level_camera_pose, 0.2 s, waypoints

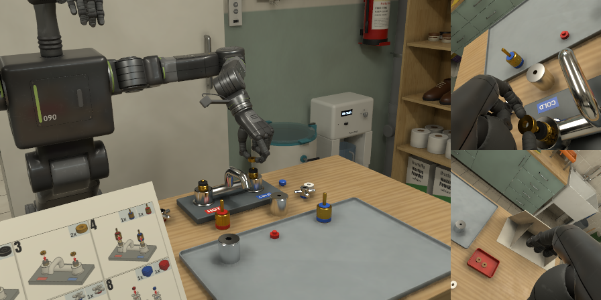R -282 62 1002, 0 100 0, 47 0 -89, 96, tips 15 -12 123, 21 106 124, 4 106 125, -13 107 122, -28 104 102. L 60 456 1150, 0 100 0, -67 0 74, 9, tips 18 -30 106, 18 -64 107, 7 -45 63, -10 -43 56, -22 -42 51. Camera 1402, -1 34 94, 100 4 0
R429515500500600500547500411096t500500500i500500500m500500500r500500500l500500500 L515614538500600500433500574009t500500500i500500500m500500500r500500500l500500500

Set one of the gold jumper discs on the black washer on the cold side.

R429515500500600499547500412096 L515615538500600500432500573000t500496499i501505498
